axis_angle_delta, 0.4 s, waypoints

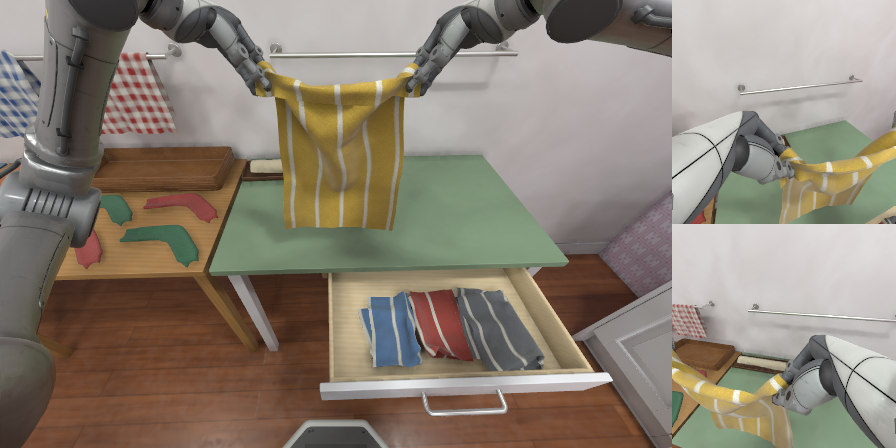R 622 -133 1283, 1 57 -82, 100 -2 0, 0, tips 17 41 135, 24 53 135, 8 54 137, -11 51 132. L 624 125 1283, 0 -57 -82, -100 1 0, 0, tips 17 -44 136, 26 -57 136, 7 -56 137, -11 -52 132. Base. Head 0 46. Camera 137 0 1426, 69 0 -72, 0 -100 0

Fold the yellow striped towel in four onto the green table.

right position: -2.3 -0.3 -1.8; rotation: 0.39 0.72 0.57 0.2; thumb: 0.3 2.3 -0.9; index: -0.3 -1.2 -0.5; middle: -0.1 -0.9 -0.4
left position: -2.4 0.3 -1.7; rotation: 0.13 0.29 -0.95 0.4; thumb: 0.2 -2.5 -1.0; index: -0.4 1.4 -0.6; middle: -0.1 1.0 -0.5
base: 0.0 0.0 0.0
